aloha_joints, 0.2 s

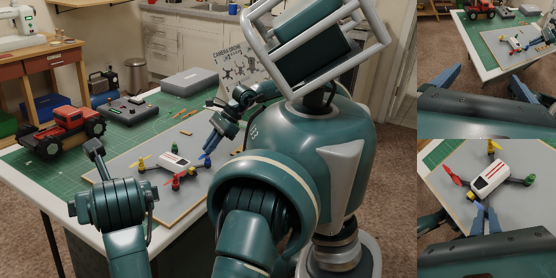R joints 82 87 -92 136 -99 47 1, 373 -232 88, 39 44 -81, 75 -66 0, 11. L joints -8 57 58 143 -72 90 -2, 303 282 268, 59 -56 -58, -69 -72 -1, 110. Torso joints 326. Base. Camera -73 654 674, 39 -78 -48, -89 -45 1
[-0.148, 0.988, 1.006, 2.497, -1.251, 1.564, -0.036, 1.00, 1.428, 1.524, -1.614, 2.378, -1.720, 0.815, 0.020, 0.10, 0.326, 0.000, 0.000, 0.000]

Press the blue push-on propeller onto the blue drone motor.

[-0.148, 0.988, 1.006, 2.497, -1.251, 1.564, -0.037, 1.00, 1.414, 1.523, -1.624, 2.375, -1.739, 0.799, 0.021, 0.00, 0.326, 0.000, 0.000, 0.000]
